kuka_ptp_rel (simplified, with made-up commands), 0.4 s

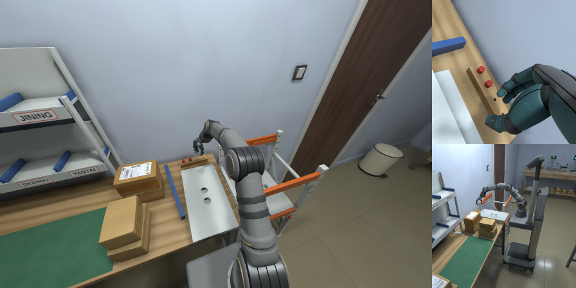R joints 11 40 11 70 15 45 -34, 624 22 160, -12 3 -99, 92 39 -10, 29, tips 12 18 104, 18 61 105, 4 60 106. Torso joints 527. Base. Camera 21 131 711, 73 -26 -63, -33 -94 0

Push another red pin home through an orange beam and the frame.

PTP_REL {A1 -6.70, A2 7.27, A3 -0.47, A4 -5.15, A5 -6.35, A6 -10.31, A7 -5.86}
